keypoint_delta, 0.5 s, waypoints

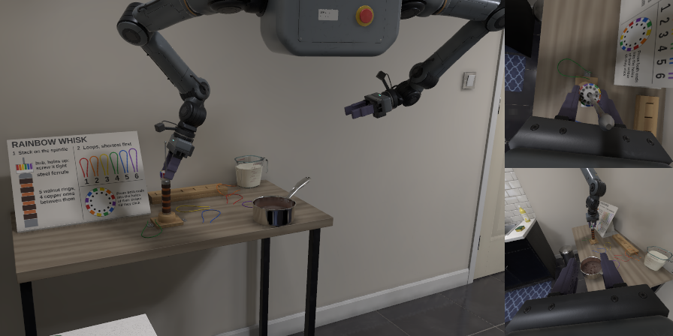R 337 255 1667, -93 29 -22, -25 -7 97, 43. L -265 447 1553, -38 91 -15, -37 0 93, 35. Base. Camera 617, 0 26 96, 100 -2 0

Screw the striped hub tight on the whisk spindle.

R499497499501504502502504502 L496499451539502552477502620 B500499500
